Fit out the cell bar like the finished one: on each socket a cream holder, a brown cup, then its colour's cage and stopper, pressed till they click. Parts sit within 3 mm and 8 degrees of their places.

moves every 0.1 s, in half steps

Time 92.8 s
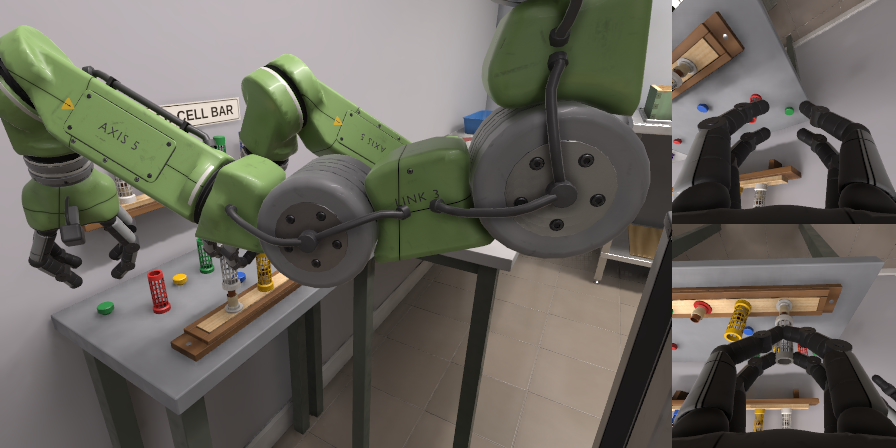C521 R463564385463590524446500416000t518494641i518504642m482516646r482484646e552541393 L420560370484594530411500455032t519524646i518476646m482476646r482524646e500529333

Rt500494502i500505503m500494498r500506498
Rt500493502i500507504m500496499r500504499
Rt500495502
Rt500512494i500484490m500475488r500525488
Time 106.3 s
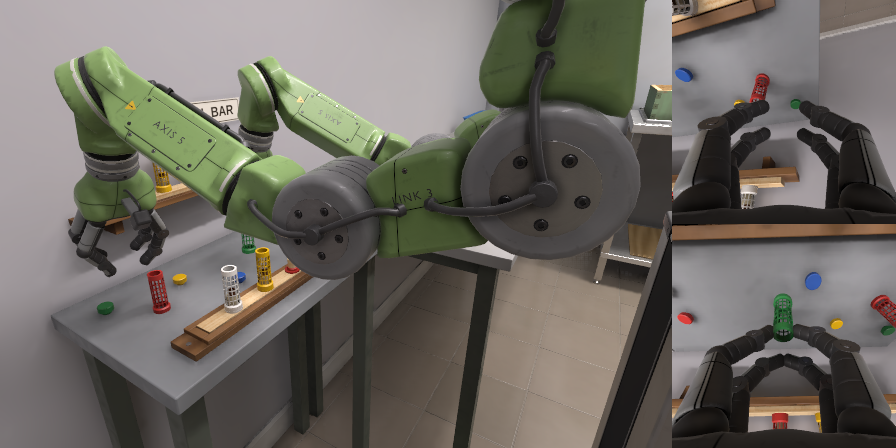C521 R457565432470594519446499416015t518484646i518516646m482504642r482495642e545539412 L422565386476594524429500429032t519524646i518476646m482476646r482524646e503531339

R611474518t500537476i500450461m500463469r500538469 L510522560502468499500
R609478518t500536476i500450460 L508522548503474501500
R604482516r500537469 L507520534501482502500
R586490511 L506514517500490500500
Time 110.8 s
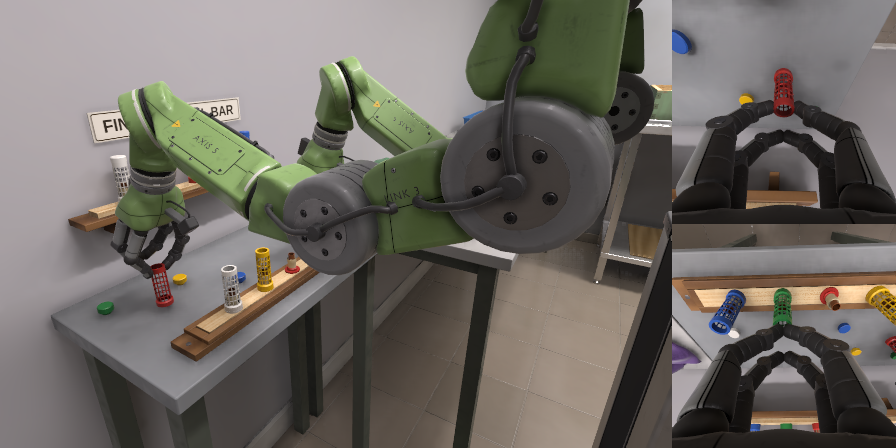C521 R487566436471594519446500416000t518494646i518506646m482506648r482493648e570545410 L424572398471594519445500416015t518515646i518484645m482495641r482505641e504533344

R502526499t500524485i500467477m500463474r500537474 L527460512t500462474m500537469r500463469
R503532501t500535474i500455460m500451454r500549454 L539460516t500462474i500551461m500538469r500463469
R504538501t500535473i500455459m500450451r500550451 L548458524t500463475r500463470
R505540503i500455461m500451452r500549452 L563458532
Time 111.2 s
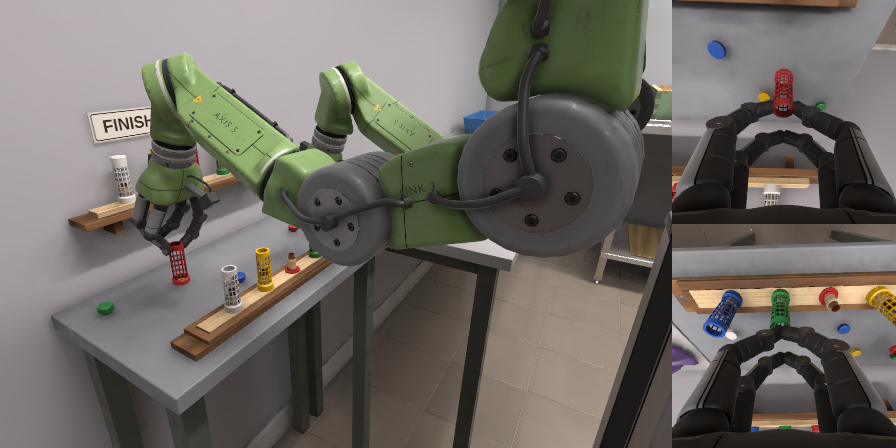C521 R486568436470594518446499416000t518495645i518502641m482504646r482496646e570546410 L433564401471594519446500416015t518514645i518483645m482496641r482505641e507531344

Ri500457463m500452453r500548453 L578456537
R508512504t500525483i500469478m500463470r500537470 L588458542
R508484506t500501496i500497498m500492492r500508492 L591462543
R504466520503500501500t500483501i500519504m500517500r500483500 L591466543
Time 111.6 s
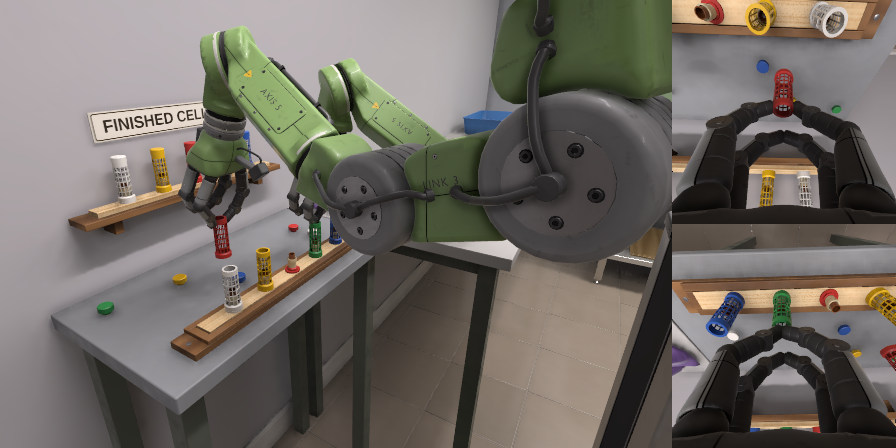C521 R487566437472594518445500416000t518493644i518504643m482506645r482495645e570545410 L451556409471594519445500416015t518514645i518483645m482496641r482505641e515529345

R499460536504500505500t500481502i500521504m500520501r500480501 L594468542
R498488562504500507500m500518502 L598474541
R497520585506500506500t500493501 L597484539
R495546599506500506500e500512513 L584506535e525506504
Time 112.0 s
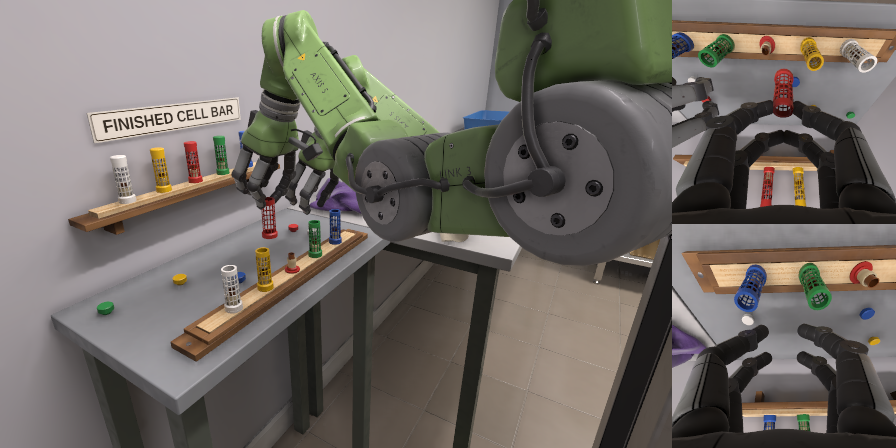C521 R486566451468593521446500416032t518476647i518524647m482524646r482476647e568545413 L470551418471594518445500416015t518514645i518483645m482496641r482505641e521526345

R493558597504500507500e503520520 L565530529e511508503
R493564591505500509500e500514513 L535544518e513522496
R494564582504500507500 L515544506
R497552560504500507500 L504526499
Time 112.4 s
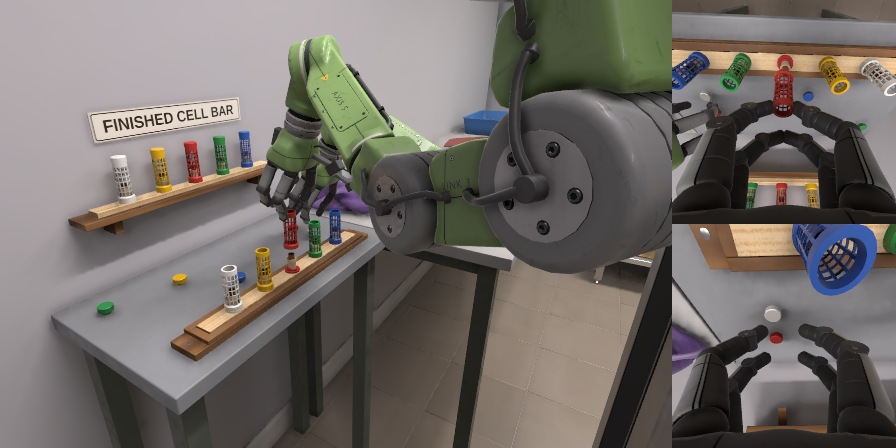C521 R484579469465591522446500416033t518475646i518524647m482524646r482476647e569548417 L476560421471594518446500416015t518514645i518483645m482496641r482505641e524530345

R498542539
R499524517
hold
R502500499
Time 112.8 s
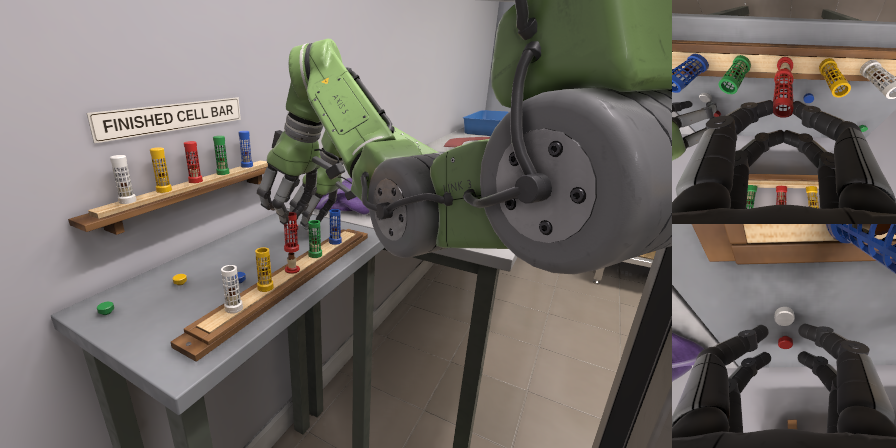C521 R484583473463590523446500416033t518475646i518524647m482524646r482476647e569549418 L477560421471594518445500416015t518514645i518483645m482496641r482505641e525530344

hold
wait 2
R499498498 L499500498
L499500496
hold
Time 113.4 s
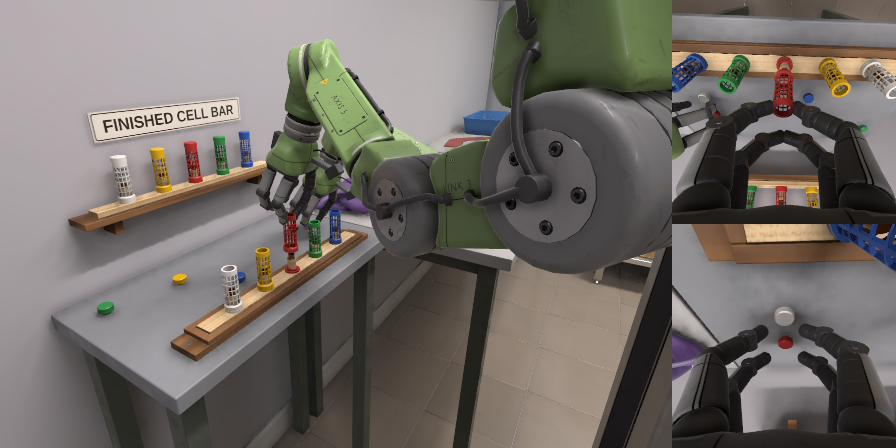C521 R484583473463590523446500416033t518475646i518524647m482524646r482476647e569549418 L476560421472594518445500416015t518514645i518483645m482496641r482505641e524530344

hold
hold
R501514497 L503508497
R499528496 L503518497
R501530496 L503524497
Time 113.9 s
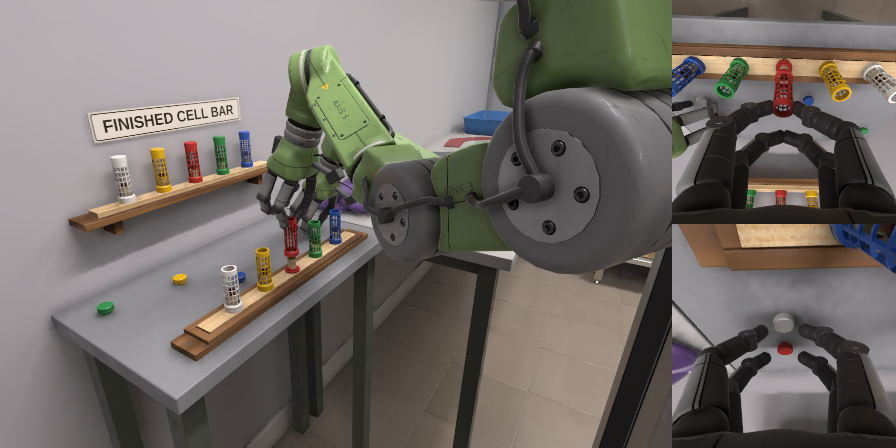C521 R483587473463590523446500416033t518475646i518524647m482524646r482476647e570550418 L476563421472594518445500416015t518514645i518483645m482496641r482505641e525531344

R501520497t500503500i500497500m500498500r500503500 L501522497
R501512497t500505500i500495500m500495500r500505500 L501522497
Ri500495500r500505500 L501520497t500471483i500542473m500530479r500470479
Rt500505500i500495500m500495500r500505500 L501520497t500489496i500517494m500512495r500488495
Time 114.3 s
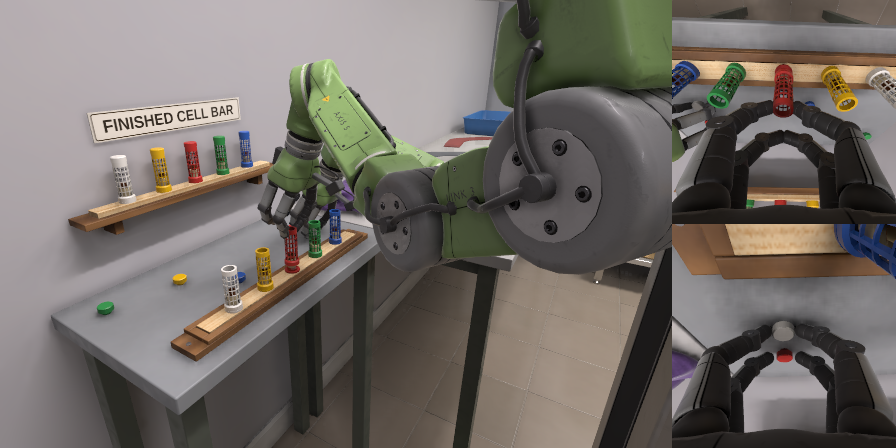C521 R483589472463590523446500416024t518480646i518520647m482520646r482480647e570550418 L477568420472594518445500416015t518514645i518483645m482495641r482505641e525533343

Rt500503499i500495499m500496499r500505499 L501518497t500501500i500500501m500500501r500500501
Rt500512496i500483494m500484494r500517494 L502512499t500501500i500499500m500499500r500501500
Rt500519492i500472487m500474488r500527487 L502506499t500501499i500499499m500499499r500501499
Lt500501499i500499499m500499499r500501499
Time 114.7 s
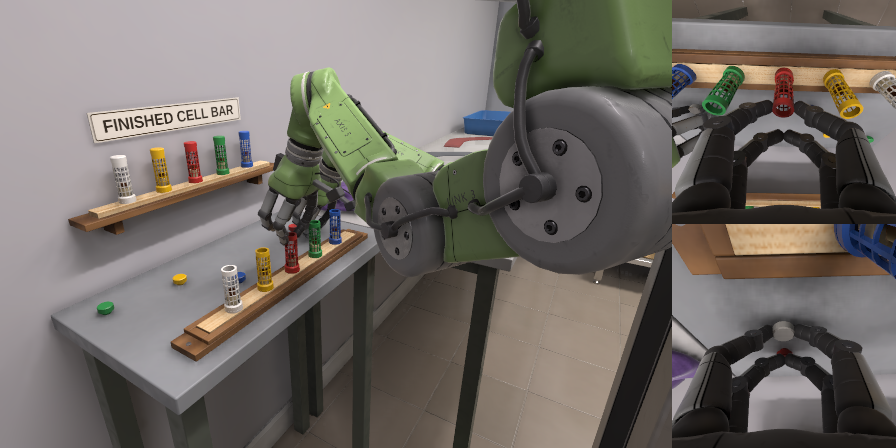C521 R483589472463590523446500416019t518482646i518517646m482506641r482495641e570550418 L477570420472594518445500416020t518517646i518481646m482493642r482507642e526534342

Rt500517494i500476490m500489496r500511495 L502500499t500503499i500497499m500497499r500503499
Rt500513496i500482494m500495499r500505499 L502498499t500503500i500497500
Rt500509497i500486496m500499501r500501501 L502494499m500498500r500502500
Rt500507497i500489496m500502501r500498501 L502484499t500501501i500499501m500492503r500508503
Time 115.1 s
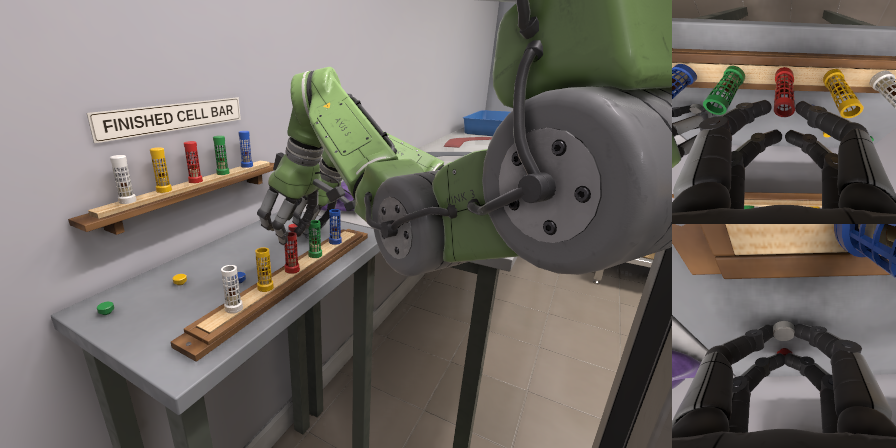C521 R483589472463590523446500416019t518483647i518518647m482507643r482494643e570550418 L477569421472594518445500416026t518520645i518478646m482490642r482510641e526534342

Rt500505498i500492497m500504501r500496501 L504476499t500500501i500500501m500493505r500507505
Rt500504499i500493498m500505502r500495502 L502478499t500498501i500503501m500496505r500504505
Rt500504499i500495498m500506502r500495502 L501484497t500497501i500504501
Rt500503499i500496499m500505502r500495502 Lt500496500i500505500m500503501r500497501
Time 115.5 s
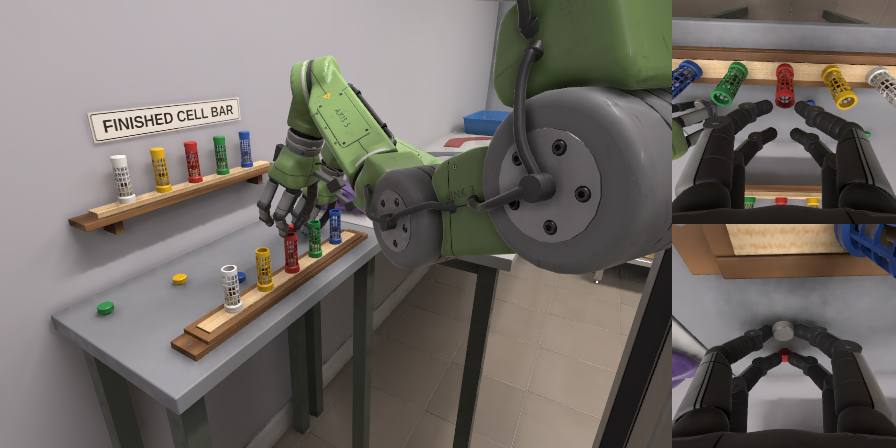C521 R483589472463590523446500416021t518481647i518518647m482512645r482489645e570550418 L477566421472594518445500416022t518518647i518480647m482485647r482515647e525532343

Rm500504501r500496501 Lt500495500i500505500m500506500r500495500
Rt500503499i500497499m500503501r500497501 Lt500495500i500506500m500506500r500494500
Rt500502499 Lt500495500i500505500m500506500r500494500
Rr500498500 Lt500495500i500505500m500506500r500494500
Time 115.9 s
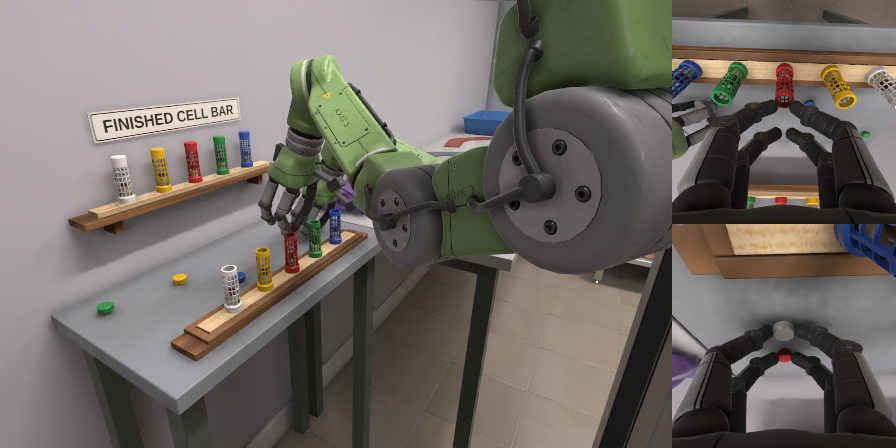C521 R483589472463590523446500416021t518481647i518519647m482516646r482486646e570550418 L477566421472594518445500416010t518512647i518486647m482491647r482509647e525532343

Lt500495500i500506500m500506500r500494500
Rt500504499i500495499m500499500r500501500 Lt500495500i500505500
Rt500509497i500487496m500492497r500509497 L502500499t500495500i500506500m500503499
R500492494t500521491i500470486m500474487r500526487 L502508499t500496500i500506500r500497499
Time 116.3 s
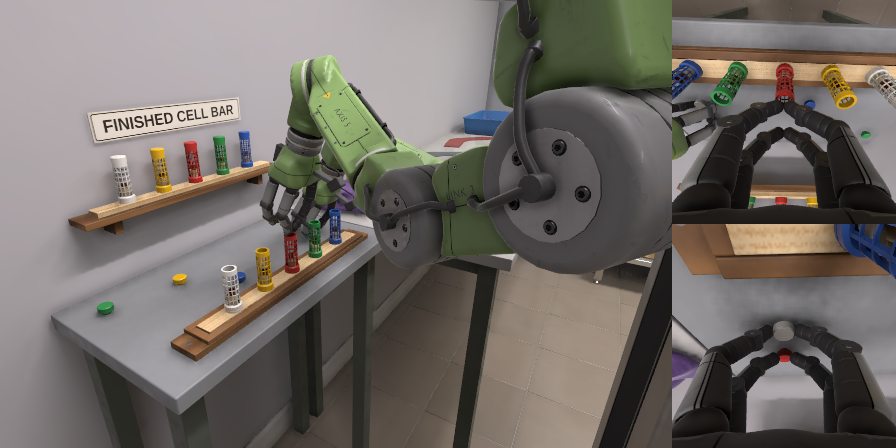C521 R483589472463590523446500416020t518482646i518518647m482512645r482489644e570550418 L477566421472594518445500416000t518506647i518492647m482494648r482507648e525532343

R499484490t500533481i500454469m500460472r500540472 L500516500t500496498i500508496m500510495r500490495
R498480488t500539474i500448459m500460467r500539467 L500520500t500483491i500525486m500527484r500472484
R496482487m500463469r500537469 L501528497t500471480i500540469m500543466r500457466
R495482485t500538475i500448459m500462470r500537470 L501534496t500464471i500547456m500550451r500450451
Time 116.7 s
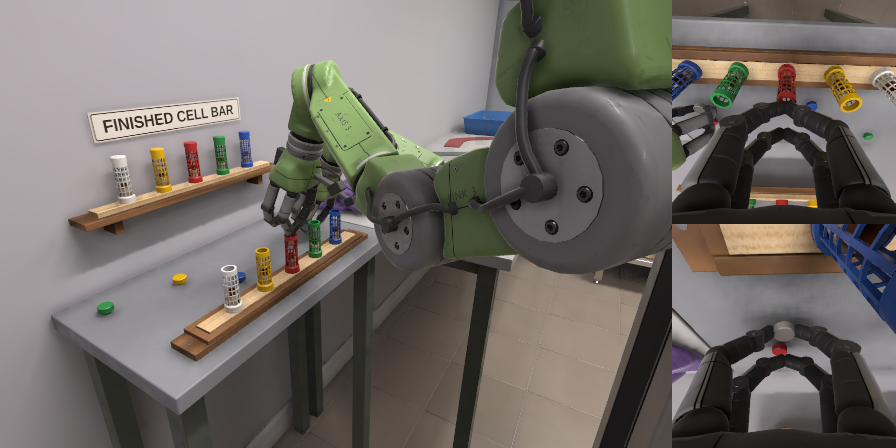C521 R483585470463590524446500416017t518484645i518517646m482505641r482496641e570550417 L477567421471594519445501416000t518505646i518496644m482495647r482505646e525533343

R494482483 L501540496i500546458r500451452
R490482476 L498542494i500545460
R488480470 L499538492t500465473i500543463m500548454r500452454
R487480468 L499514492t500475482i500532477m500537470r500463470
